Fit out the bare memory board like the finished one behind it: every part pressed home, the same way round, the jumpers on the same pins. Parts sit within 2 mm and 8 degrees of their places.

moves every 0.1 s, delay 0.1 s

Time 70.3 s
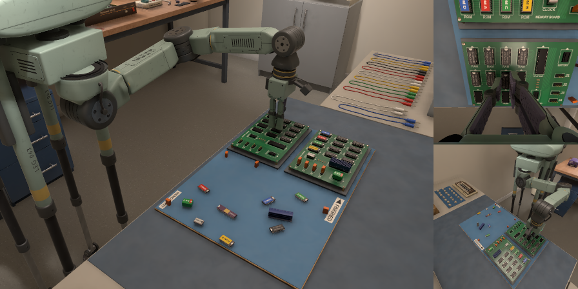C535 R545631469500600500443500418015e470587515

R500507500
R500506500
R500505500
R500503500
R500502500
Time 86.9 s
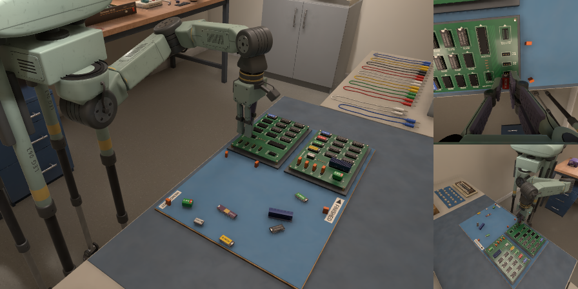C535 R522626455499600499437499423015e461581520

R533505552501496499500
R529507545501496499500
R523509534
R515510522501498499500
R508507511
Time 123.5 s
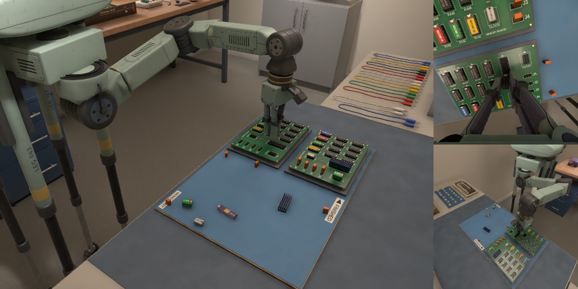C535 R540628455500600499428499430015e470579512

R501507514501490500500
hold
hold
hold
R500503500
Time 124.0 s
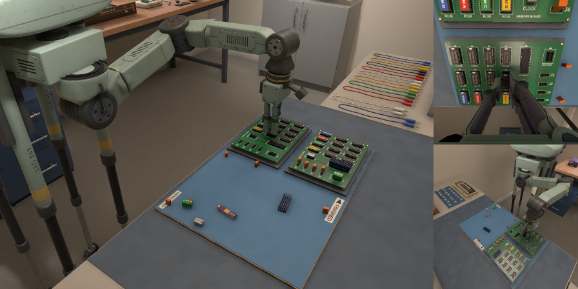C535 R540631463500600500443500418015e467579515

R500506500
R500506500
R500505500
R500504500
R500504500
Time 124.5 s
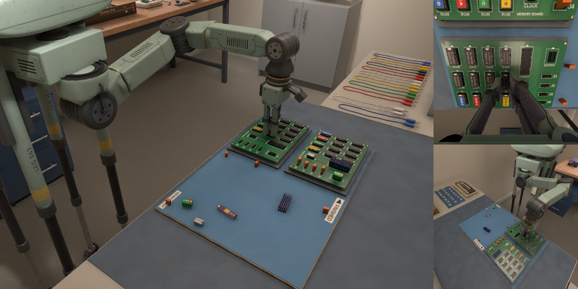C535 R540633463500600500442500418015e467580515

hold
hold
R500506500
R500510500
R500514500
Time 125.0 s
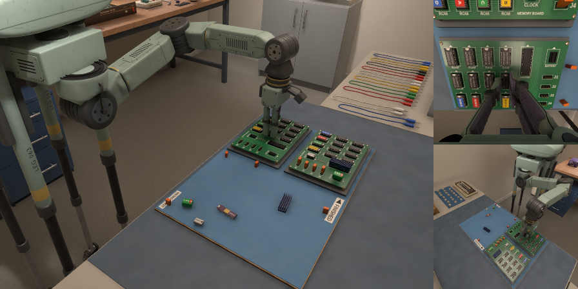C535 R540634462500600500442500418015e467581515

R500517500
R500517500
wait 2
R500508500
R500501500
R500499500
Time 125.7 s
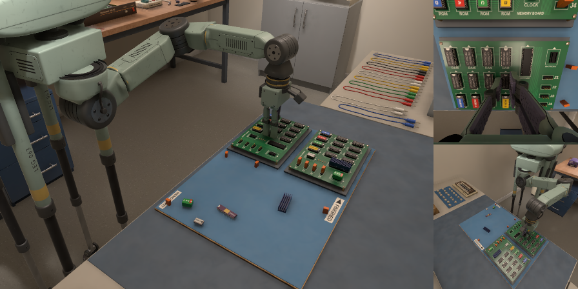C535 R540634462501600500442501418015e467581515

hold
hold
R500499500500500500510
R500499500500500500506
hold
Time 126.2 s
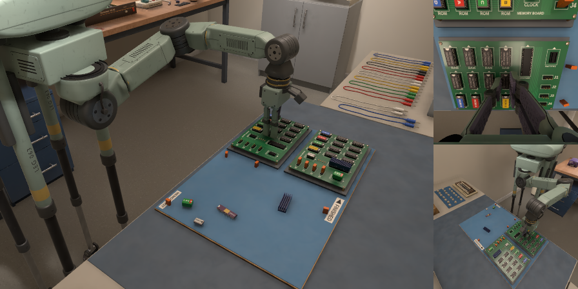C535 R540634462500600500442500418016e467581515

hold
R500495500
R500485500
R497480494500500500503
R490483484500499500500
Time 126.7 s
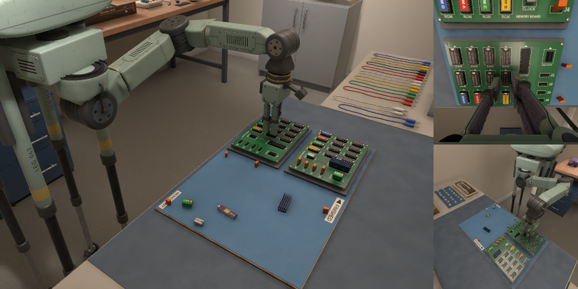C535 R540630462500600500442500418021e467579515

R482488471
R476492459500498500500
R471495451500498500500
R469498449500498500500
R468499447500498501500e516501486
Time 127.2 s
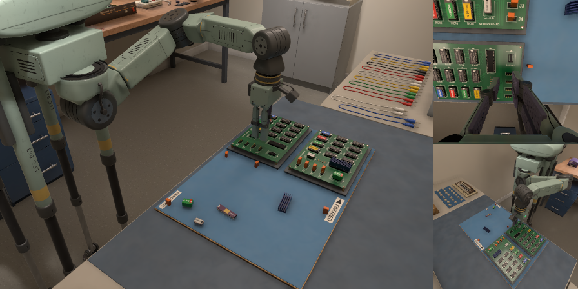C535 R529625444501600500445501417024e468574511

R467500446500498501500e521507483
R469502448499498500500e520502480
R468503446499498500500e520496475
R468503447499498501500e526506471
R468505447500498501500e527507467
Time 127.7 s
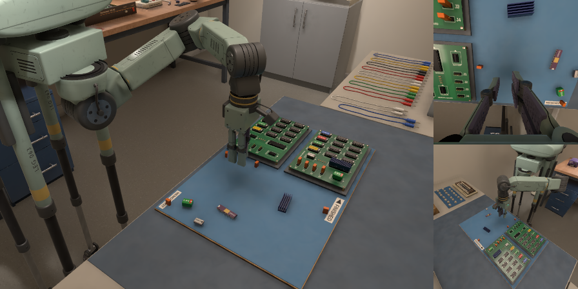C535 R512625415501600500448501415024e478572501

R468506447500498500500
R468507446499498500500e523500459
R469508450499498500500e524509458
R472511453499498501500e521509457
R478512462500498500500e514503464
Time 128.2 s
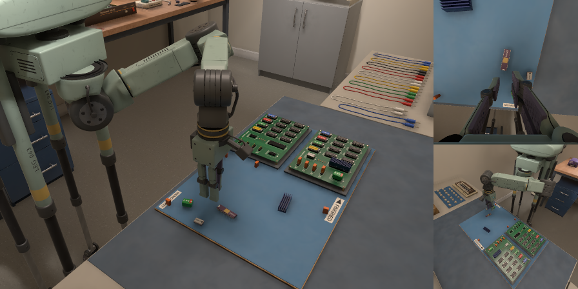C535 R495629388500600501451501413024e491575480

R483512472
R490509484499499500500
R496505493
hold
hold
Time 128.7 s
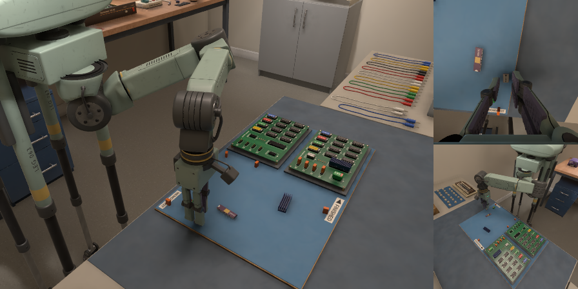C535 R488633378500600500453500412024e495575468

hold
R500508500
R499515500
R499515501
R500509501
hold
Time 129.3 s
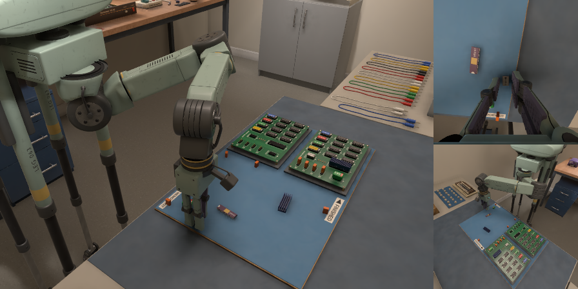C535 R488638378500600500453500412024e496577468

hold
hold
R500500500500500500476
hold
hold
hold
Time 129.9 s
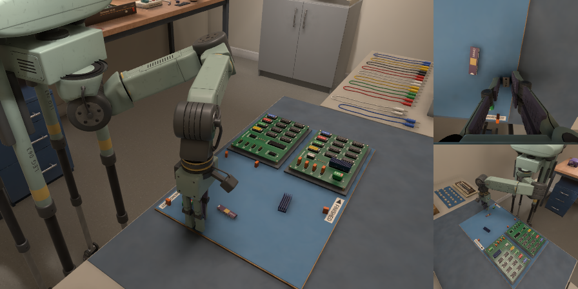C535 R488639378500600500453500412020e496578468

hold
hold
hold
hold
hold
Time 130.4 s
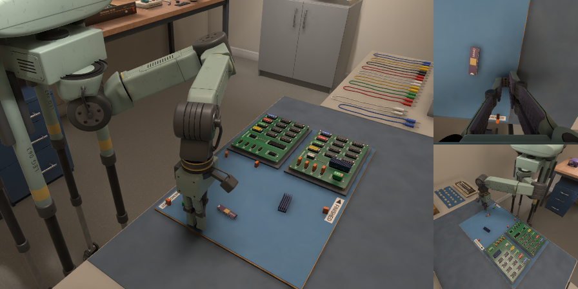C535 R488639378500600500453500412012e496578468

hold
R500489500
R501479502
R505478512500501500500
R511483525
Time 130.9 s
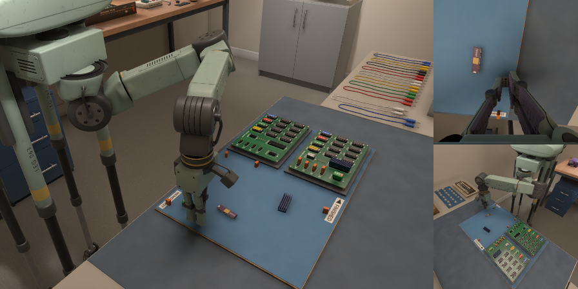C535 R488634378500600500453500412012e495576468

R518487539500502500500
R523489550
R525492557500502501500
R526494559501503501500e479515548
R527496560501503500500
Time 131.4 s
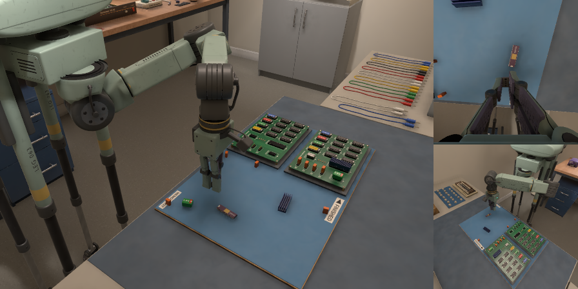C535 R498627399500600499450499413012e488577489

R528497561501502499500
R527498560501502500500e470505538
R527500560501503500500e467496533
R527501560501503500500e469498529
R527502560501502499500
